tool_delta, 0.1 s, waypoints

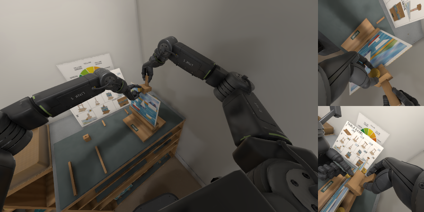R -64 307 511, -14 98 -15, -71 1 70, 16, tips 14 24 104, 18 55 107, 3 51 105, -11 47 103, -23 48 92. L -106 347 467, 69 24 69, 17 -97 17, 11, tips 13 -22 104, 16 -55 105, 6 -38 52, -9 -36 47, -18 -35 43. Base. Head -20 45. Camera 648, 0 71 71, 100 0 0

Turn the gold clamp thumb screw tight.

R500500500499500499486t501514495i499486495m500499500r500500500l500500500 L501500500501500500498t498501500i500500500m500501502r500500500l500500500 B500499500 E501500
